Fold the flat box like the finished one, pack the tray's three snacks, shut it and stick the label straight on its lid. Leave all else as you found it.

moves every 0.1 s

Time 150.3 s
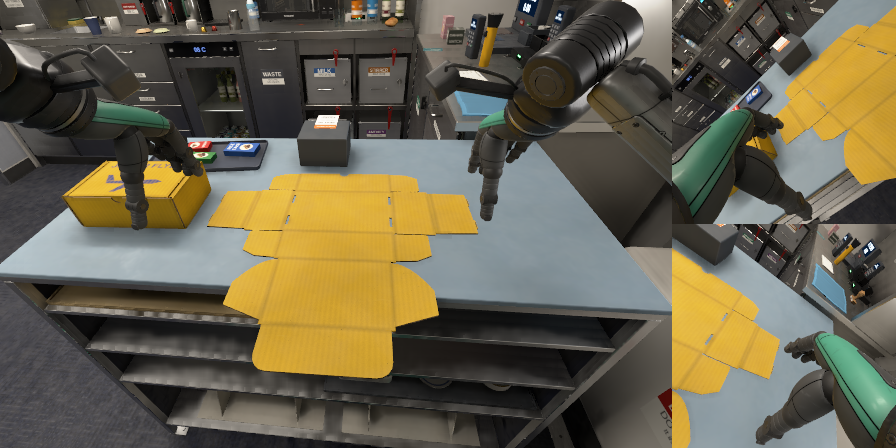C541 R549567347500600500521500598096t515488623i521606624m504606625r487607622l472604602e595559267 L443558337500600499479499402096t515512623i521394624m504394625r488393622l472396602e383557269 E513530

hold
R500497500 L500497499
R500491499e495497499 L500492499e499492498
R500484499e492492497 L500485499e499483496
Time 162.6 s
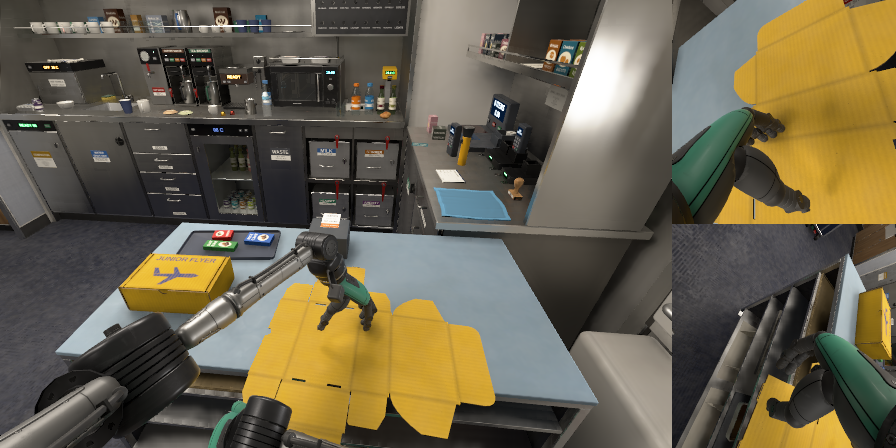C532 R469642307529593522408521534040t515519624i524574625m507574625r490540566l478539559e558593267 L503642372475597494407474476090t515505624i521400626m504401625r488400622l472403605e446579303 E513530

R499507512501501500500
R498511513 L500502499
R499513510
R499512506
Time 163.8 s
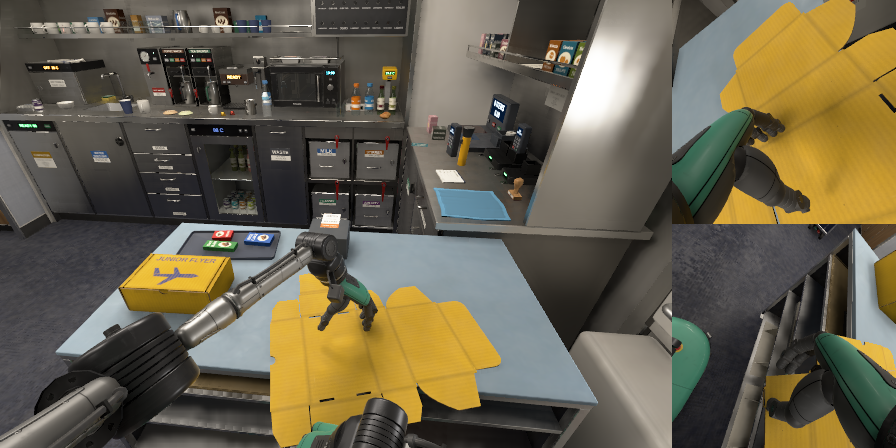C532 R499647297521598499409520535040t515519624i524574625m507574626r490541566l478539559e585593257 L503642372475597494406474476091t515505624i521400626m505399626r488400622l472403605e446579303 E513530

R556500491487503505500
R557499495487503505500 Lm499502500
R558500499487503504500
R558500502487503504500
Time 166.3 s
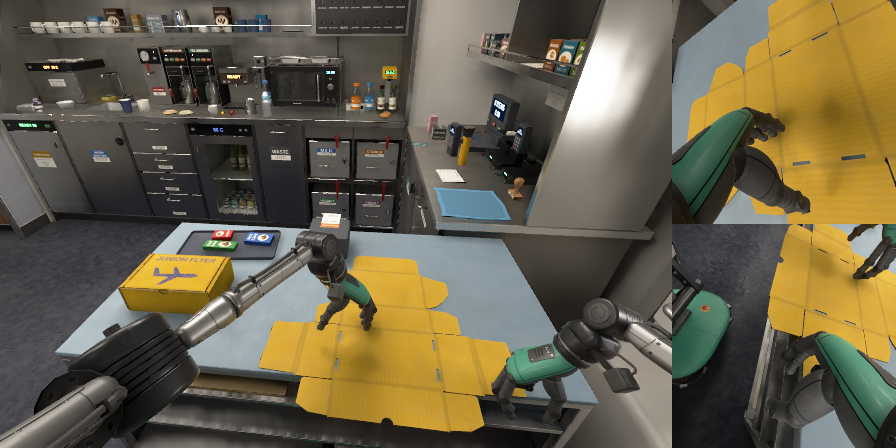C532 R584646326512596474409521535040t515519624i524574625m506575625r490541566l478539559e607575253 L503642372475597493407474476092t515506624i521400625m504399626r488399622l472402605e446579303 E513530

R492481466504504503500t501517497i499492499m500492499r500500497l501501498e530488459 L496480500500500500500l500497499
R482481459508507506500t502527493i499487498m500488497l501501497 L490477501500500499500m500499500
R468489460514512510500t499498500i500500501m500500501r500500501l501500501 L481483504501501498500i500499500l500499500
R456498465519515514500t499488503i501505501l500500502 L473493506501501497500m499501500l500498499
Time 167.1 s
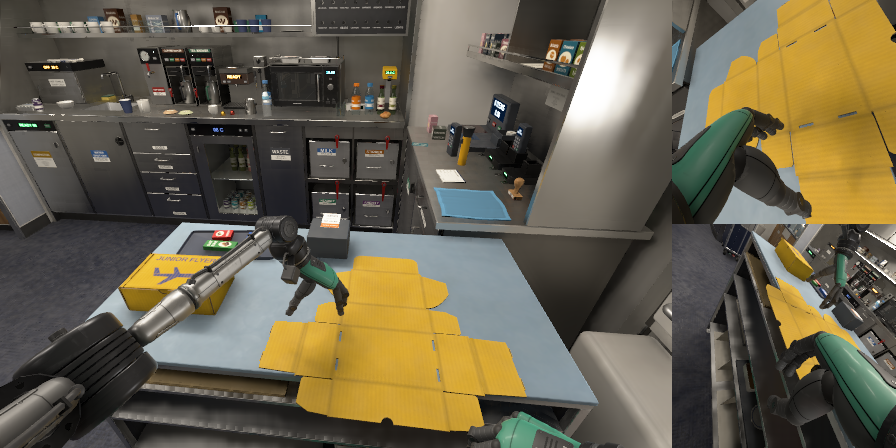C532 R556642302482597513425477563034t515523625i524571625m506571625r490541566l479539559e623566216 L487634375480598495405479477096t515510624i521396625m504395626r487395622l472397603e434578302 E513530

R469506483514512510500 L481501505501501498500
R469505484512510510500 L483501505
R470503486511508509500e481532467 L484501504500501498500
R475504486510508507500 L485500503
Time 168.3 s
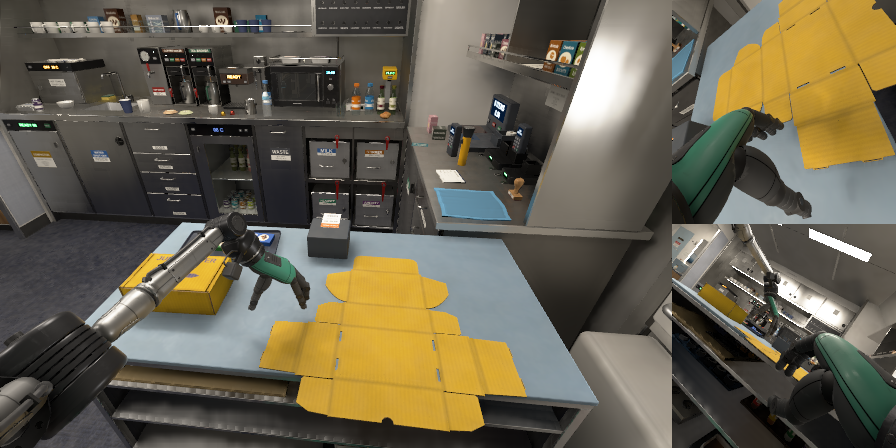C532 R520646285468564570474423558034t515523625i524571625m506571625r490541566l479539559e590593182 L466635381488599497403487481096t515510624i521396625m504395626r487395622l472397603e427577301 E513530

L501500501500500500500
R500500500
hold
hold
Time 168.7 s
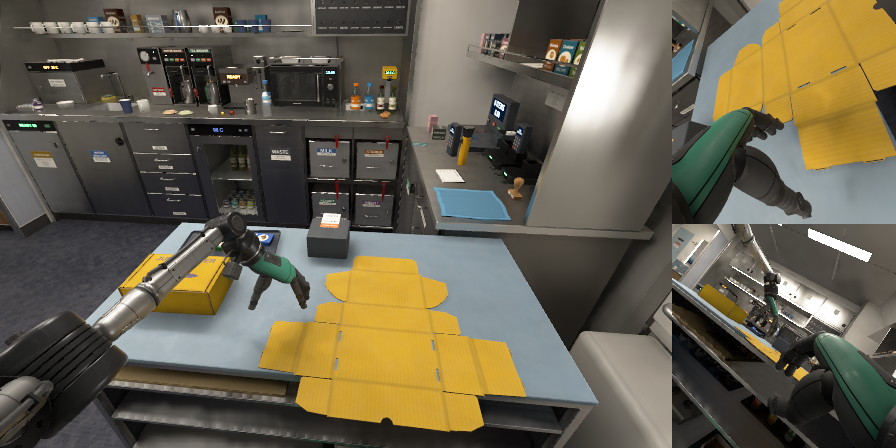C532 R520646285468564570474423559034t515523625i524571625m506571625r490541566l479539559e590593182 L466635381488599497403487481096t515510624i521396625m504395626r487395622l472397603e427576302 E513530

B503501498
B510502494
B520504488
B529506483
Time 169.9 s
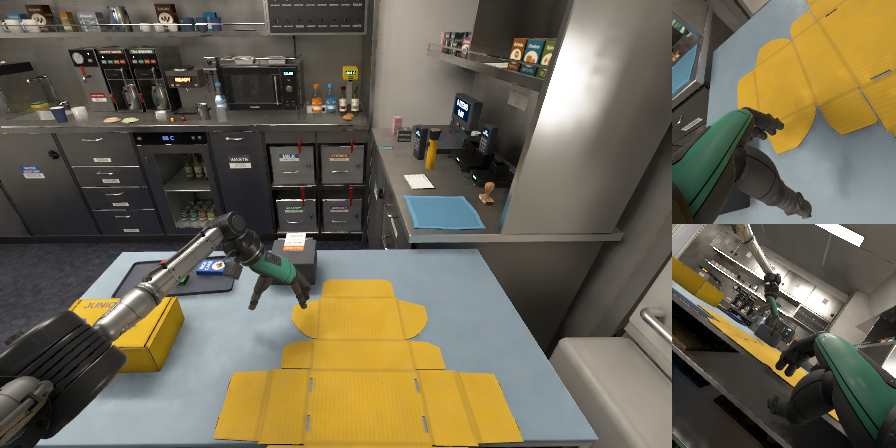C532 R520646285468564569474424559034t515523625i524571625m506571625r490541566l479539559e590593181 L466636380487599497403487481096t515510624i521396625m504395626r487395622l472397603e427576300 E513530

hold
hold
hold
hold
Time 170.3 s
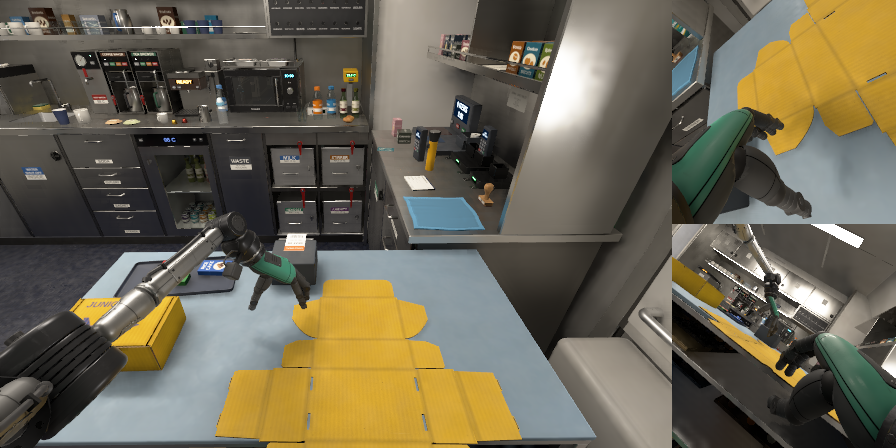C532 R520646285468564570474423559034t515523625i524571625m506571625r490541566l479539559e590593183 L466635381488599497403487481096t515510624i521396625m504395626r487395622l472397603e426577302 E513530

hold
hold
hold
E499502
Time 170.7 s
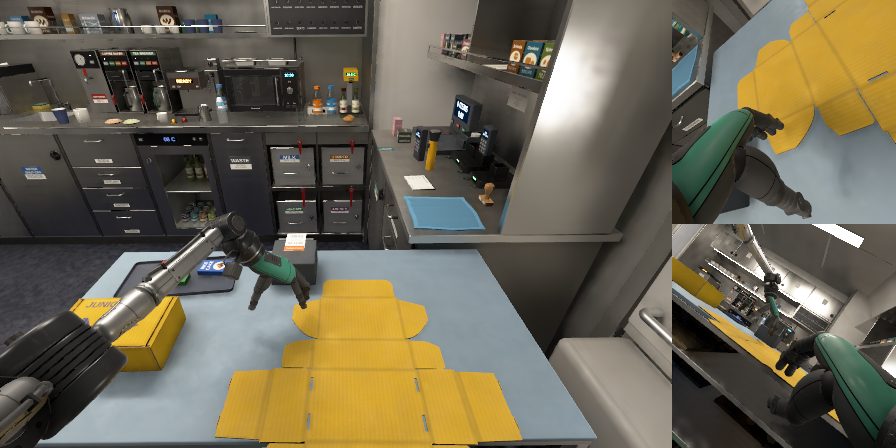C532 R520646285468564570474423559034t515523625i524571625m506571625r490541566l479539559e590593182 L466635381488599497403487481096t515510624i521396625m504395626r487395622l472397603e426577302 E513530

E494519
E484548
E474578
E468593
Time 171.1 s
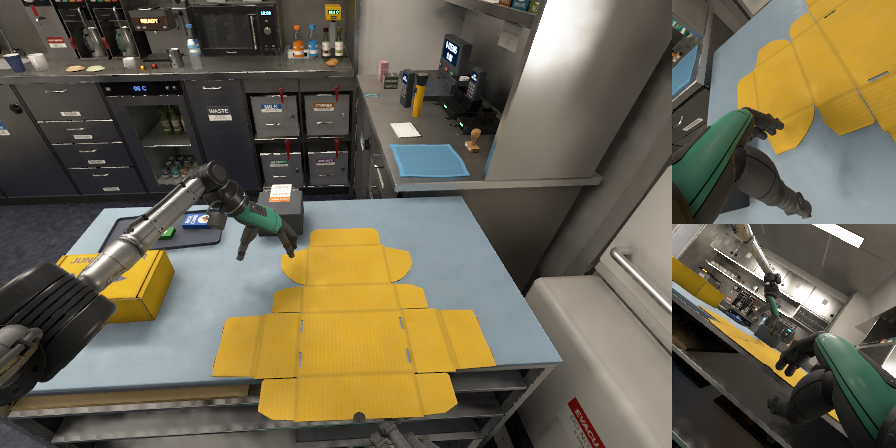C540 R517643287465564568471423557034t515523625i524571625m506571625r490541566l479539559e592590188 L458632380488599496404487476096t515510624i521396625m504395626r487395622l472397603e423573299 E510538

E471586
E480559
hold
hold
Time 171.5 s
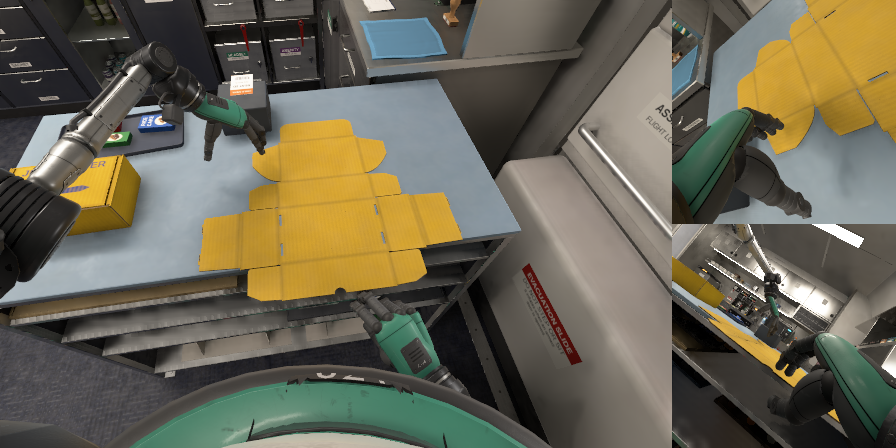C557 R511637292458564564465423554034t515523625i524571625m506571625r490541566l479539559e596584201 L443626379488599495407487467096t515510624i521396625m504395626r487395622l472397603e416568295 E504556

hold
hold
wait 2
L500507500
R500500501 L501515501
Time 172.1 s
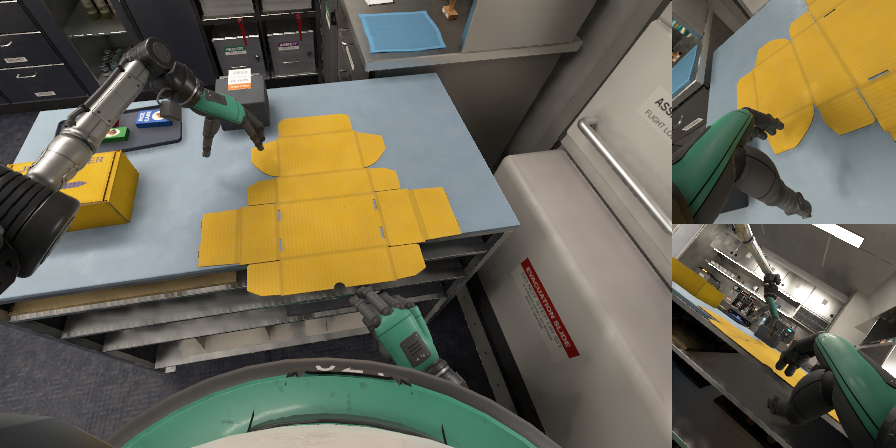C558 R511637292458564564465423554034t515523625i524571625m506571625r490541566l479539559e596584201 L443628379488599495407487466096t515510624i521396625m504395626r487395622l472397603e416568295 E504556

R500499506 L501521501
R499499513 L502521501501500500500
R499498522 L501517501
R498498528 L501511500
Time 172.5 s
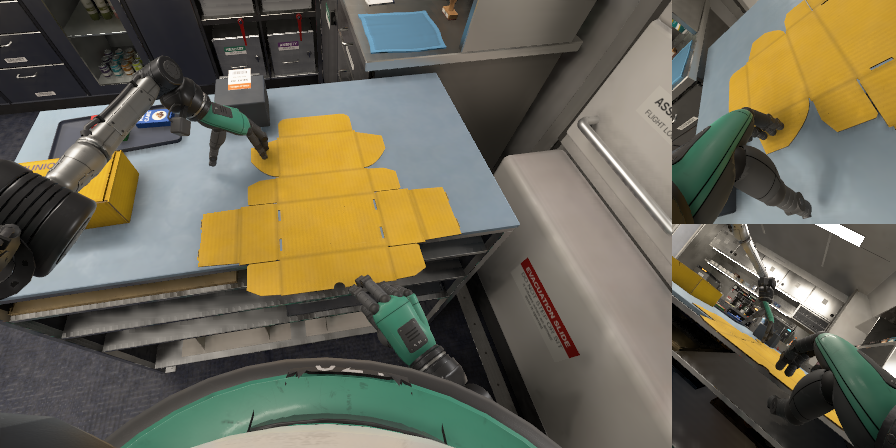C558 R511637299458564564465423554034t515523625i524571625m506571625r490541566l479539559e595586204 L444635380489599496407488466096t515510624i521396625m504396625r487395622l472397603e420569296 E504556

R498498531
R497500530500501499500
R497501523
R498500516t500505500i500498500m500497500
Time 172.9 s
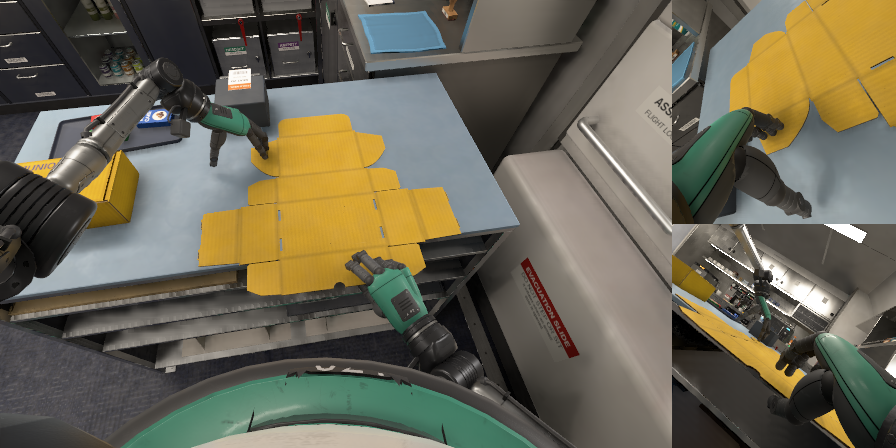C558 R509637309459564564465424554034t515523625i524571625m506571625r490541566l479539559e591591210 L444635380490599497407489466096t515510624i521396625m505397625r487395622l472397603e420569295 E504556

R500499509500500501500t500507500i500496500m500495500
R500498505499500502500i500496500m500495500 Lm499498500
R500497502499501503500t500500499i500496500m500494500
R500495503499501503500t500498500i500495500m500495500 Lm499497500
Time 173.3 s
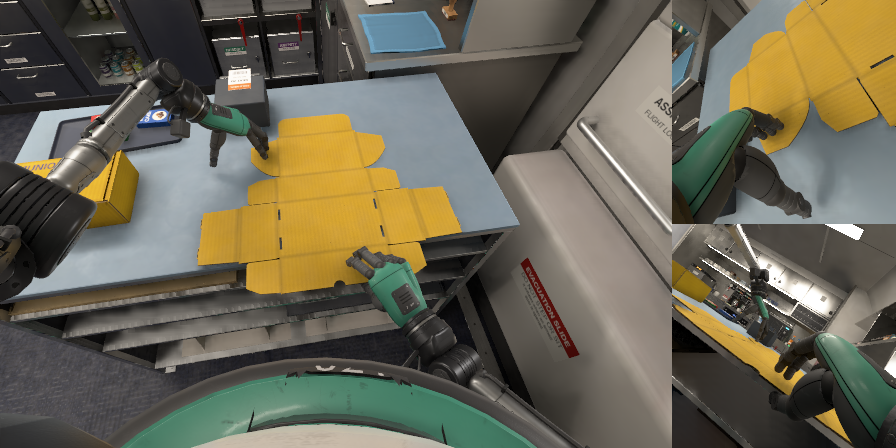C558 R509636311457564564467423555024t515528625i524567625m506566626r490541566l479539559e591591211 L444635380490599497407489466096t515510624i521396625m504397625r487395622l472397603e420569296 E504556

R500494503499501504500m500494500 Lm499497501
R500494503498501504500i500495500m500494500
R500495503498501504500i500495500m500494500
R500495503498501504500i500495500m500494500 L499505500
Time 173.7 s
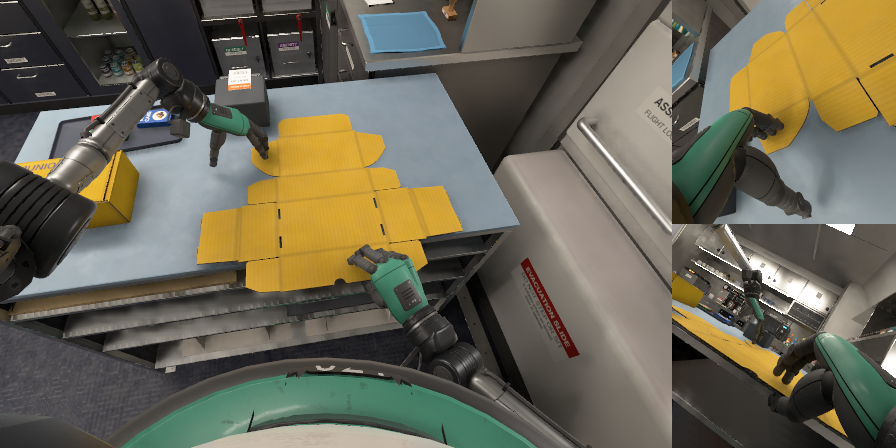C558 R509634312454563563473423557019t515525625i524561625m506558626r490541566l479539559e591591211 L444635380490599497407490466096t515510624i521396625m504396625r487395622l472397603e420569296 E504556

R500495503499501504500i500495500m500494500
R500495503499501504500i500495500m500494500
R499495503499501504500i500495500 Lm499496500
R499495503498501504500i500495500m500499499
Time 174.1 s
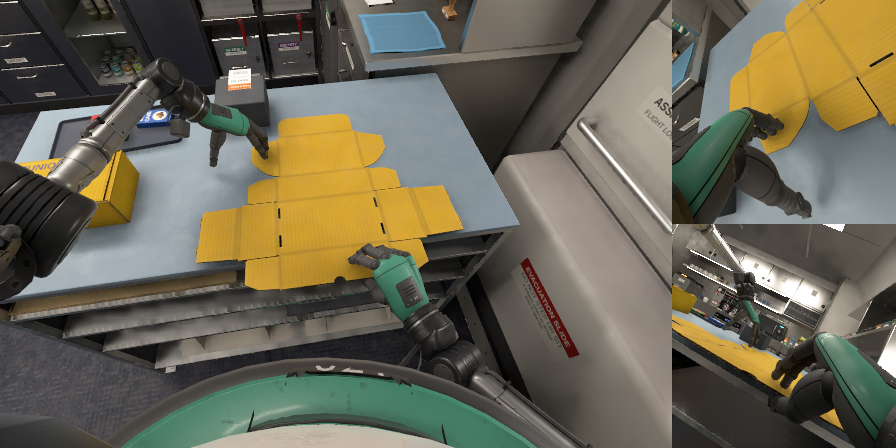C558 R509632312452561563477422558015t515524625i524555625m506552626r490541566l479539559e591591211 L444635380490599497407490466096t515510624i521396625m504396625r487395622l472397603e420569296 E504556

R499496503t500504499m500498499
R500497503499500502500t501517496i498495498m500493497r500500499l500500499
Rt503528491i497491495m499488494r500500497l500500497 Lm498496501
Rt504534486i496487493m498483490l501500497
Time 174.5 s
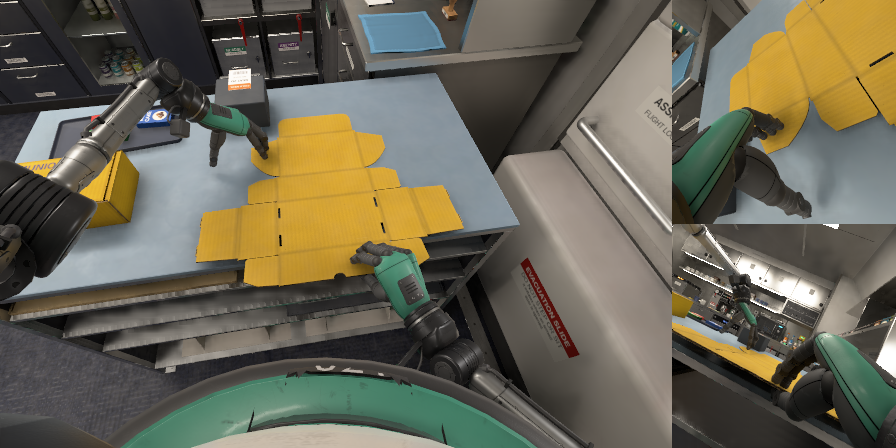C558 R509630313450560563480422559001t516534623i522549623m507551626r490541564l478539558e591591211 L444635380490599497407490466096t515510624i521396625m504396625r487395622l472397603e420569296 E504556

Rt502526489m497482489r500500497
Rt502525490i498488495m497481488r500500497l501501498
Ri499488494l500500498
Rm497481488r500500497l500500498
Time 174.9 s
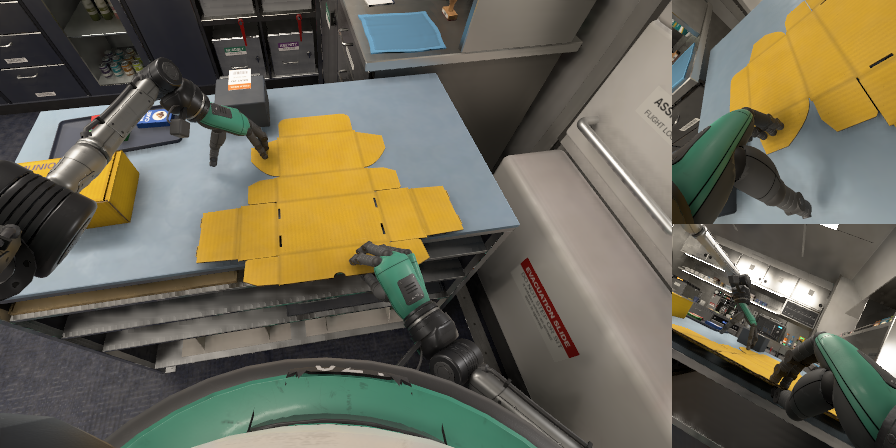C558 R509630313450560563480422559000t516535623i525548623m507550625r490540561l479540555e591591212 L444635380490599497406490466096t515510624i521396625m504396626r487395622l472397603e420569296 E504556

Rt502526489i495491495r500500497l500500498 Lm498495500
R500501501
R500501502r500501497l500501498
R500501502 Lm498495499
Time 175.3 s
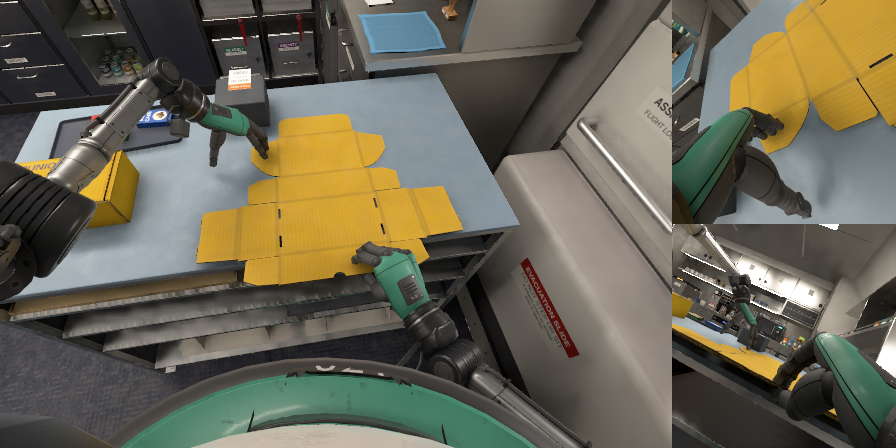C558 R509630313450560563480422559000t515535623i520548623m507550625r490541558l479540553e591591212 L444635380490599497406490466096t515510624i521396625m504396626r487395622l472397603e420569296 E504556

Ri499489494l500501498
hold
Rr499501499l500501499
R500495502
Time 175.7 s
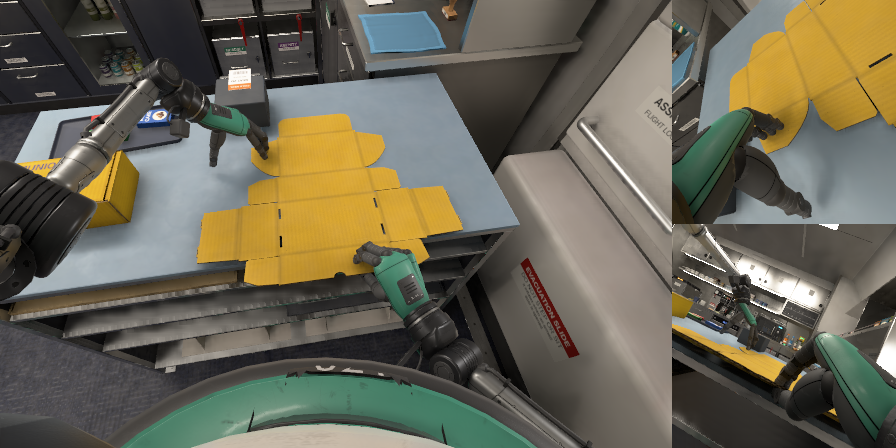C558 R509630313450560563480422559000t515535623i518547622m506549625r490541557l478541551e591591212 L444635380490599497406490466096t515510624i521396625m504395625r487395622l472397603e420569296 E504556

R500485504499499499500
R498472509495500499500
R495459517488501501500
R494452525483503502500e418519468
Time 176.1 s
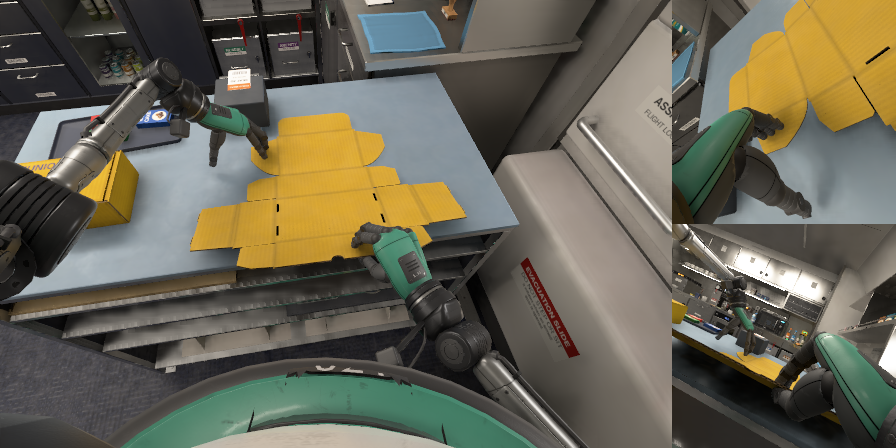C558 R508618317450565557481427566000t515534623i518547622m506548624r490542556l478542551e584593206 L443635380490599497407489466096t515510624i521396625m501395625r487395622l472397603e419569296 E504556

R495452531482504503500e408521488 L499505499m501496501
R496458538481506503500t502526489r500501499e421520520
R495463545479506502500e445520549 Lm502499501
R495467551477506501500e467518574 Lm503502501
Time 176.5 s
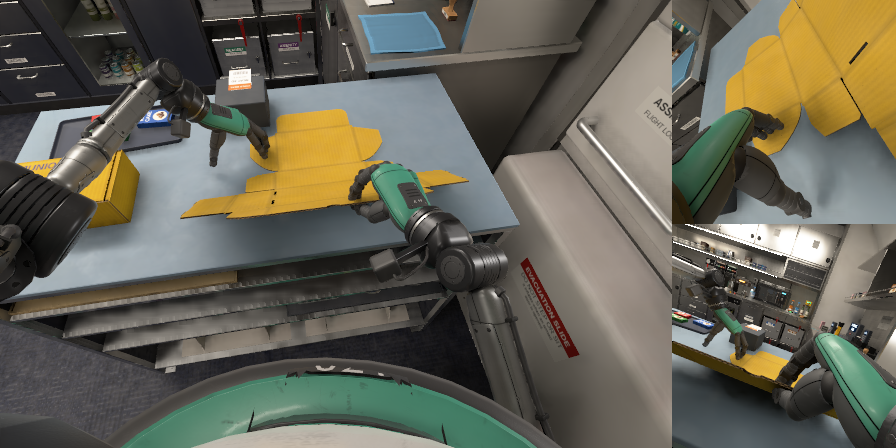C558 R507602331451577541487447584000t514534623i518546622m506548624r490543556l478542551e555601211 L443635381490599497407489465096t515510624i521396625m501390625r487395622l472397603e420569296 E504556

R493472554476506499500e487511592 Lm503503501
R491479557474505498500e501500603 Lm504504501
R490485560472504497500e510484608 Lm504504501
R490492561471503496500t502527488i502492496e513468605 Lm505505501
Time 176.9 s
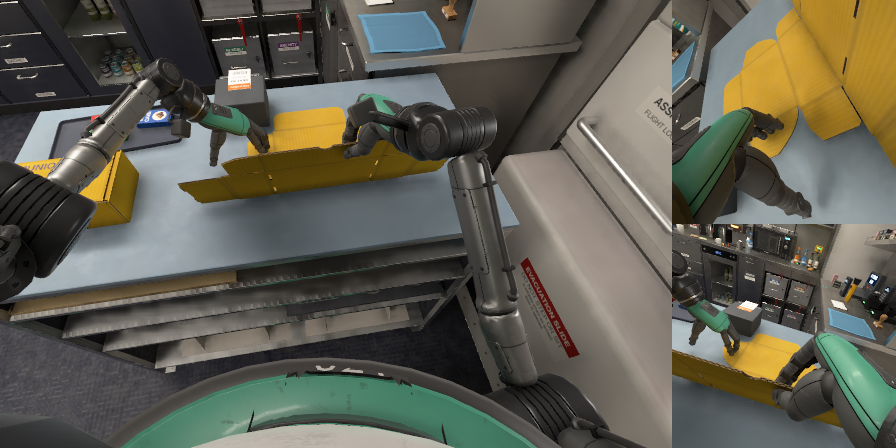C558 R504595349455588516490477597000t513533623i518545621m506547624r490544555l478542551e553601250 L444635380490599498407489465096t515510624i521396625m502392625r487395622l472397603e420569296 E504556

R491499560470503496500e512454596 Lm504506501
R493505553473503496500t503528488i501494498e507450577 Lm503506501
R496508541478503497500t503529488i500502501e502455555 Lm502506502
R498509526486503498500i499504502e499469531 Lm502506502
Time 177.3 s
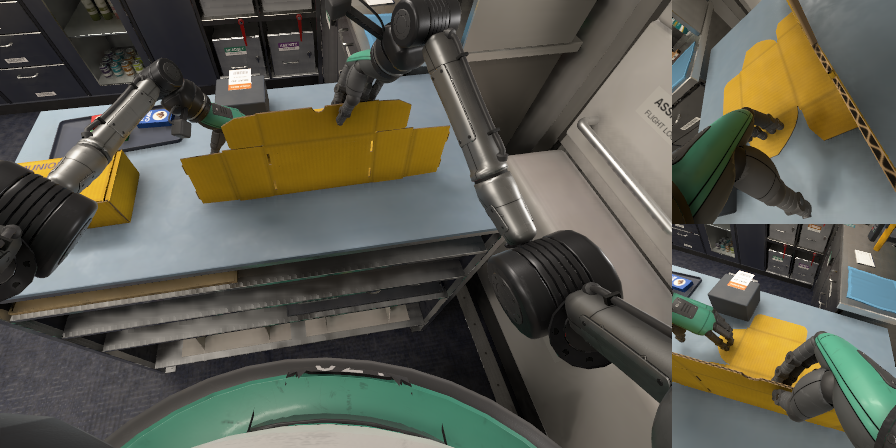C558 R501594370461590480492518598000t513533623i522545622m506546624r490544555l478542551e557582283 L444635380490599498407490466096t515510624i521396625m505393625r487395622l472397603e420569296 E504556

R501508513i500501500m498486490e500487512 Lm502507502
R503506499500501500500t504529488i498493496m498486491e507503497 L498502498
R505504487503500501500e517512489 L498497498m501508502
R507502473505498502500i498494497m498486490e531516482 L487483497t500504499i500496499m501503501r500496499l500497498
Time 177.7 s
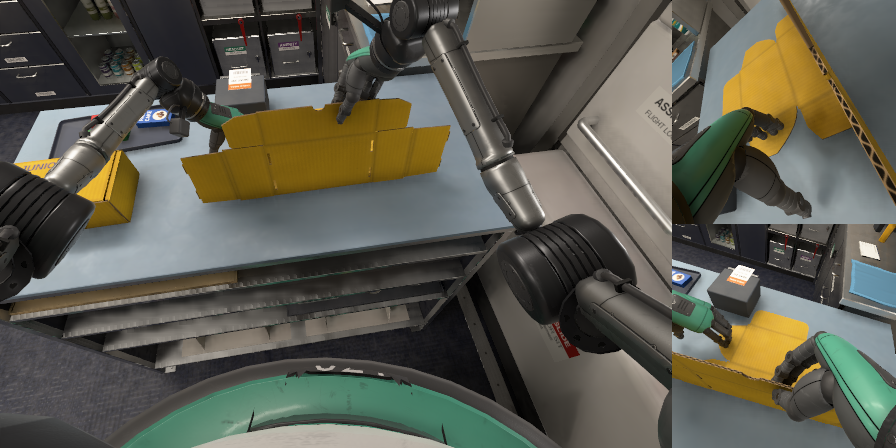C558 R501594369462590478491520598000t513533623i523545621m506547624r490544555l478542551e559578286 L443635380489599497407489466096t515510624i521396625m506397626r487395622l472397603e420569295 E504556

R509500461506495503500i498495498e544517476 L469464495t500510495i500491495m500494497r500490496l501495497
R508502451503493503500i497494497e540516474 L453452494t500514493i500486492m498485492r500488493l500491493
R505506448497491502500t504527488i498493496m498484489 L445450491t502517490i500484490m498478487r500486491l499487490
R504513450492492500500 L458461491497494497500t501517487i500480484m498481487r500486490l497485486
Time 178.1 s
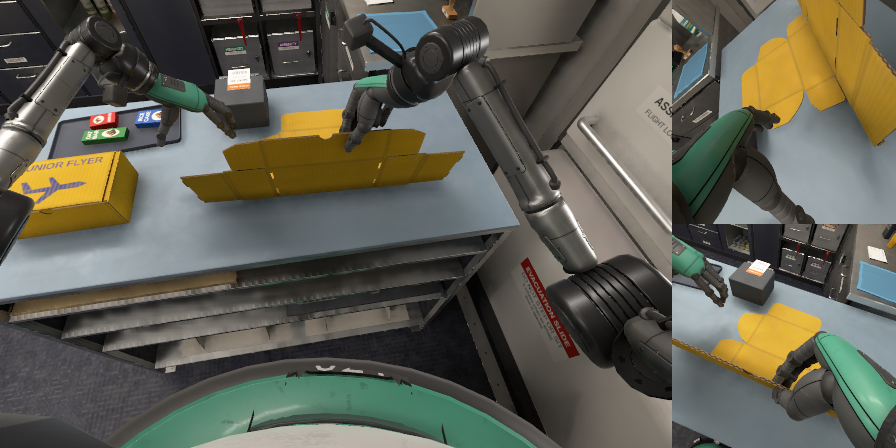C558 R504595349461589476481518597000t514534623i522546622m506548624r490543556l478542551e573585276 L424616377488599496407488466096t516527615i521381618m505381617r487381614l472387596e408565292 E504556

R504522454489494499500 L484482491493484492500t499512489
R504532460489498500500 L507499492489475488500t499506493m500492493r500492493
R504541468492503500500 L515504492488472487500t499502497r500495495
R503548476496507500500i497493496m498485491 L515503491489471487500m500497498l499496496
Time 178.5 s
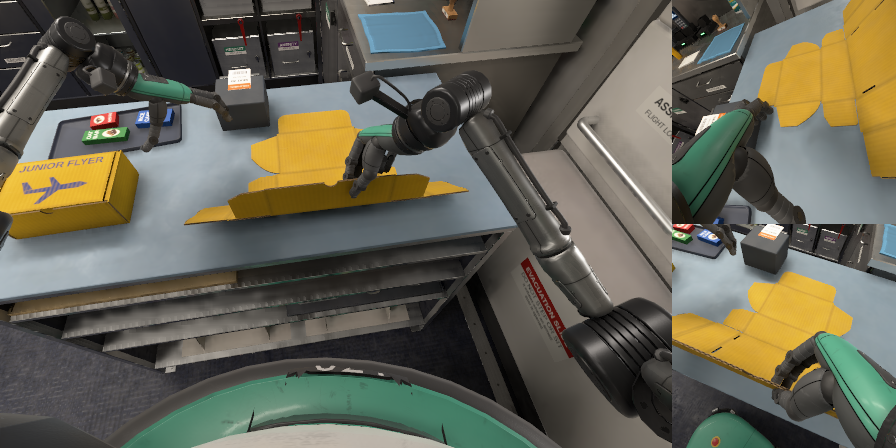C558 R506606335462586467481528594000t514534623i523546622m506547624r490543556l478542551e578590266 L426614373505598483419494441096t515536606i521370607m504371608r487371606l471380590e403566287 E504556

R502552483498509500500 L514504490489472487500
R501549489500507500500 L513504490489472487500l499496496
R500541494i499491496 L513504490489472486500l499496496e489512477
R500528499501501500500 L514504490489471486500
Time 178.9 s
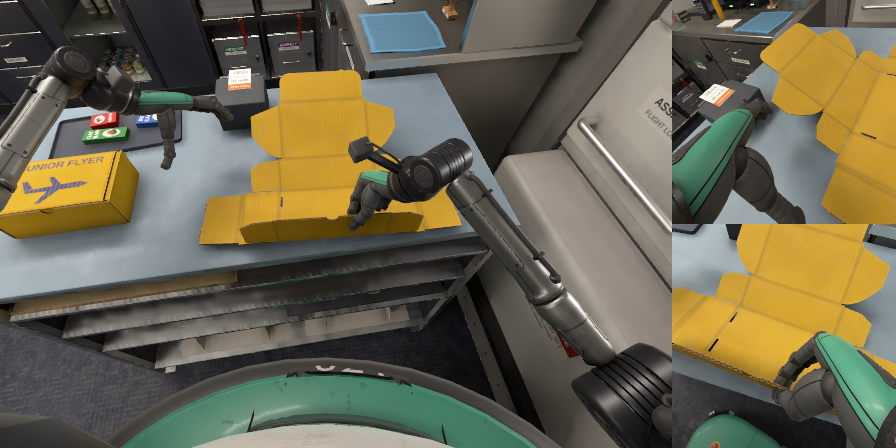C558 R507626331459586470490528596000t514534623i518545622m506548624r490543556l478542551e579595255 L433615369534591476452495412096t515536606i521370607m504370608r487370605l469376584e400572278 E504556

R500518501 L514504489488471486500
R500510501 L515504489488471487500
L514504489489472487500
R500506499 L515505489489472486500
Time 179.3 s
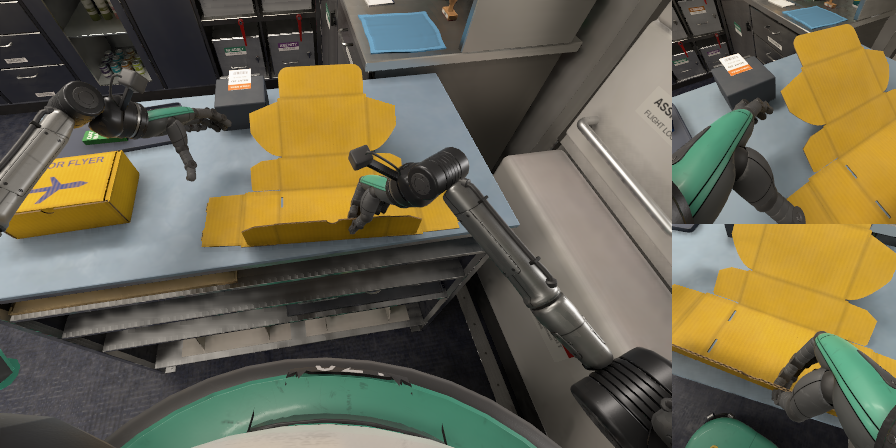C558 R507628332458586472490527596000t514533623i518544621m506546623r490543556l478542551e579596254 L440616364559579482489486402096t515536606i521370607m504370608r487370604l470376585e396577268 E504556

L514505489488472486500
L513505490489474488500
L511503492492480491500
L507502495495487494500
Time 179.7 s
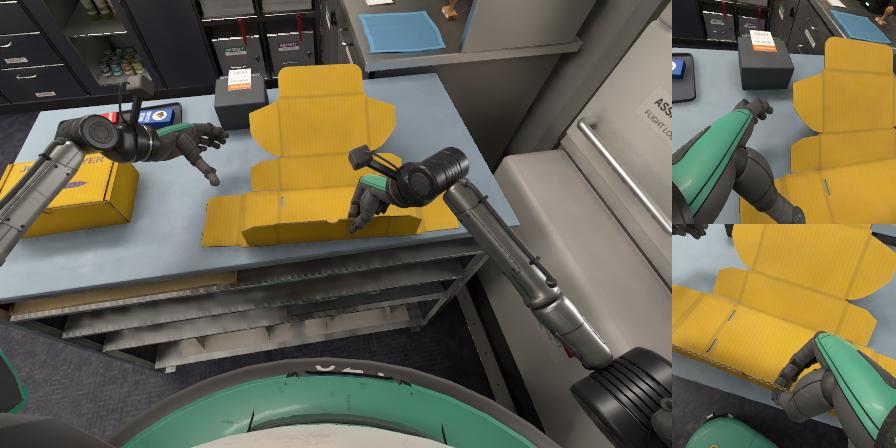C558 R507628332458586471490527596000t514532623i518544621m506546623r490543556l478542551e579596254 L446617361574567495517473405096t515536606i521370607m504370608r487370604l470376585e394579258 E504556

hold
Rt504529488i501492496m498487492 L501501501
L501500501500500499500
hold
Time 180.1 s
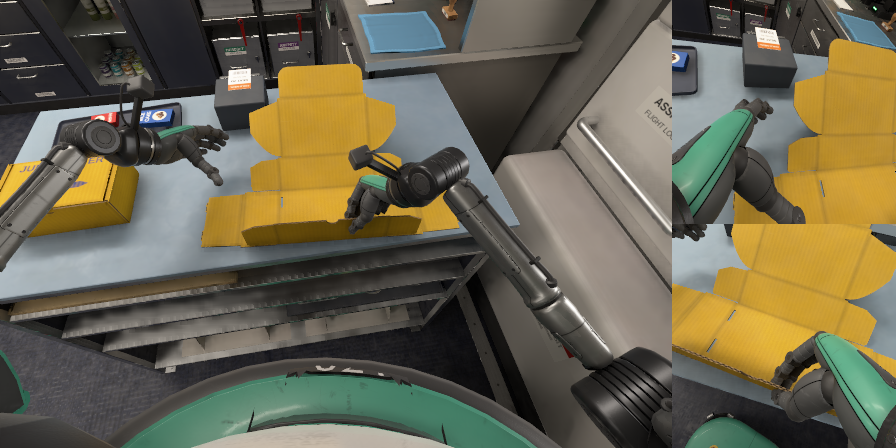C558 R507628332458586471490527596000t514532623i523544621m506546623r490543556l478542551e579596254 L446617360575566496520472406096t515536606i521370607m504370608r487370604l470376585e394580257 E504556

Ri498496498 L500500501
Ri497498499 L501502502t500497503i500503503m500503503r500502502l501502502
L507511506499503500500t500498502i500502501m500501500r500503503
Ri498494497 L515521509498504500500t500492506i500505503m500503501r500503503
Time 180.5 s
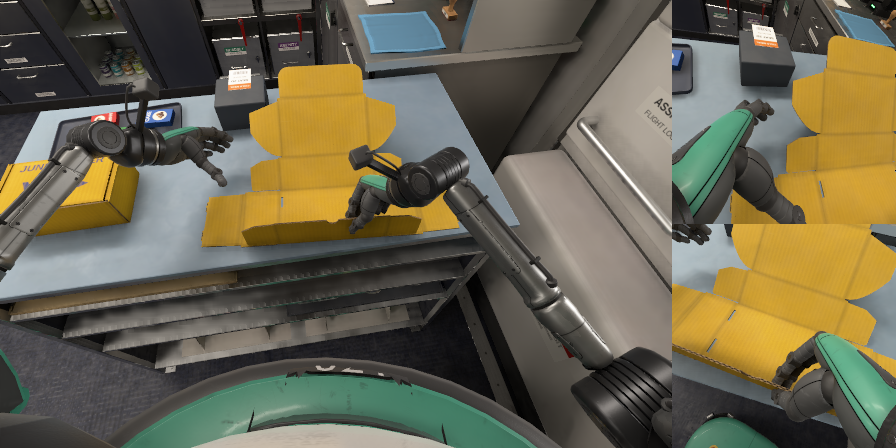C558 R507628332458586472490527596000t514533623i521545622m506547624r490543556l478542551e579596255 L448620362575566494518471406096t515534608i521372608m504371609r487372607l471380589e395581258 E504556

Ri498493496m498487492 L527523510498504500500t500499501i500500501m500501500
L538519507499503500500t500495504i500503502m500503502
L544512503t500502499i500499500m500500501
Ri500491494 L544508497t500498501i500502501
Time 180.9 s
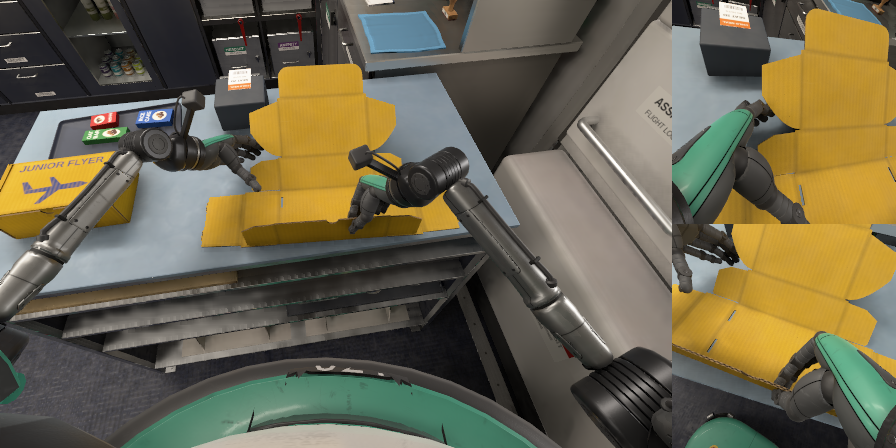C558 R507628332458586471490527596000t514533623i518544621m506546624r490543556l478542551e579596254 L461626363575565490514470406096t515531611i521375610m504373610r487373608l471380590e403585264 E504556

L535505486500499499500t500492505i500505503m500502501
R499506499498500499500 L525503476500499497500t500488507i501507504m500503501
Ri498495497 L517500471501496496500t500492505i501505503
R499505499498500499500i498496499 L514499471501494495500t500508495i501496498m500499500l500498498
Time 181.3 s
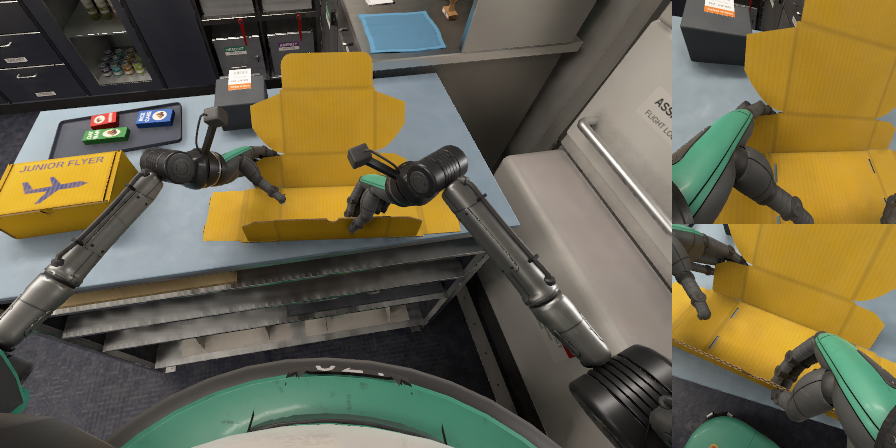C558 R507628332459586471490528596000t515533623i523544621m506546623r490543556l478542551e579596255 L472627356577563494516471406096t515522616i521378612m504375611r488372607l471379589e404589258 E504556

R499505498497500500500 L515504470500495495500i500495498m500498500l499498498
R499506499i498493497m498488493 L514506474501496496500r499502502
L508505482502498499500r500502501
L505508488503500500500r500501500
